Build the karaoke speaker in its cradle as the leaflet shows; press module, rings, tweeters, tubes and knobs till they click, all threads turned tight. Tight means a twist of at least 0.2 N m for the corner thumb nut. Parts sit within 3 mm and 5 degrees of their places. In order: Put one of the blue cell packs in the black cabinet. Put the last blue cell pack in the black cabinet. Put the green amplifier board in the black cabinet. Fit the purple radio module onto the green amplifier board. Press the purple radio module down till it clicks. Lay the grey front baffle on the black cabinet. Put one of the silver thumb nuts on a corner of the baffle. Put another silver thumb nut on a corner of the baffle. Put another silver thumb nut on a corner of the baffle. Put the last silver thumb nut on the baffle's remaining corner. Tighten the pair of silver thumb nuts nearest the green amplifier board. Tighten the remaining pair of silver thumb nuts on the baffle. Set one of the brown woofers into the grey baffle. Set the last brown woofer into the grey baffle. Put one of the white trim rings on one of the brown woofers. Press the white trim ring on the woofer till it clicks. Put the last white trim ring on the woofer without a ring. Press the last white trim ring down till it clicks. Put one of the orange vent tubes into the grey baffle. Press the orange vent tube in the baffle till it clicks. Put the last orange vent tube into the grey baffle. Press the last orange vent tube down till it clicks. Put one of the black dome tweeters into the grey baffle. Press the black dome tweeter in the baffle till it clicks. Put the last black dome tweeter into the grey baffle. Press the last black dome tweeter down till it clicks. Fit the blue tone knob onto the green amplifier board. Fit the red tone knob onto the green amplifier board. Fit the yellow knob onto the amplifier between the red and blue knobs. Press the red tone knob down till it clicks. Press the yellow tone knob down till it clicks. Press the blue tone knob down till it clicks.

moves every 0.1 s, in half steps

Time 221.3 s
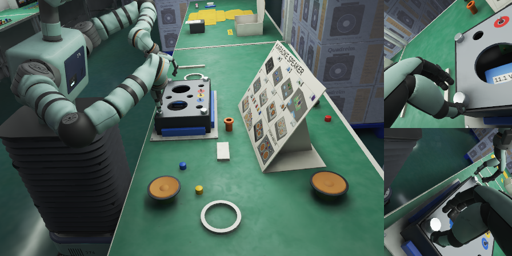C533 R460625478500600500486500599035t512515605i518563605m504564605e419597403 L465625548501600500410500456035t513484605i518437606m503437605e441564610

hold
R497498500500494500500t501501500m500499500 L497504500m500501500
R496502502500482500500 L496514502501500501500
R496504502500472500500 L497522503
R496506502500466500500 L497522503
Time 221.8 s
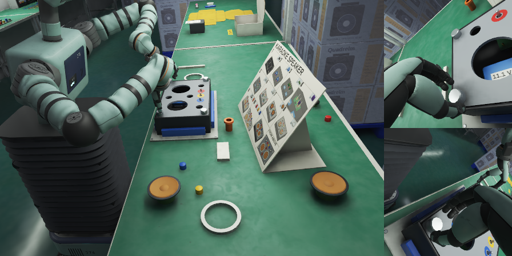C533 R460626478499600500471500596034t513516605i518563605m504563605e421597405 L465629548500600500410500456034t513484605i518437606m503438605e442566610

R496512502500470500500 L499514501
R496522502499482499500 L497504500
R496520502
R497508500500498500500 L497498500
hold
